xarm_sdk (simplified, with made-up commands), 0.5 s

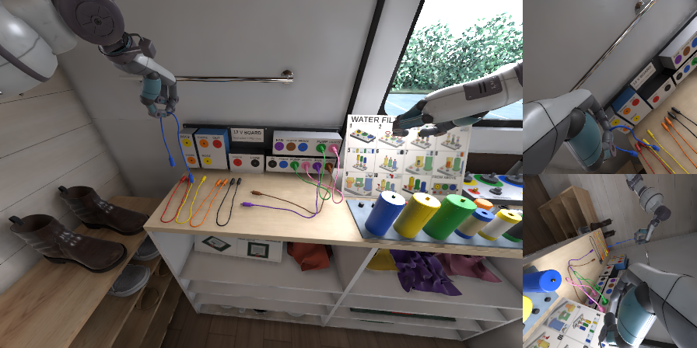R 679 -377 283, 64 -6 -77, 8 100 -1, 13, tips 24 35 133, 26 82 135, 8 54 93. L 776 283 297, 7 19 -98, -98 19 -4, 0, tips 24 -50 133, 28 -67 134, 9 -56 78. Base. Head 0 35. Camera 263 0 455, 81 0 -58, 0 -100 0
right.set_servo_cartesian([679.1, -377.0, 283.5, -179.1, 40.0, 175.7])
right.set_gripper_position(94)
right.move_thumb(24.5, 34.5, 133.3)
right.move_index(25.7, 82.2, 135.3)
right.move_middle(8.4, 54.1, 93.4)
left.set_servo_cartesian([775.7, 282.7, 297.4, -177.9, 11.6, -100.8])
left.set_gripper_position(0)
left.move_thumb(24.2, -50.2, 133.0)
left.move_index(27.8, -66.8, 134.1)
left.move_middle(8.8, -55.7, 78.4)
base.move(0.0, 0.0, 0.0)
head.move(-0.1, 35.5)

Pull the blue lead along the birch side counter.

right.set_servo_cartesian([679.2, -377.4, 283.6, -179.1, 40.0, 175.7])
right.set_gripper_position(96)
right.move_thumb(24.5, 33.6, 133.3)
right.move_index(26.0, 81.9, 135.1)
right.move_middle(8.3, 54.3, 93.5)
left.set_servo_cartesian([786.8, 221.1, 298.6, -173.3, 11.7, -98.7])
left.set_gripper_position(4)
left.move_thumb(24.6, -54.0, 130.7)
left.move_index(28.3, -63.7, 132.8)
left.move_middle(8.8, -56.0, 78.6)
base.move(-0.1, 0.0, 0.0)
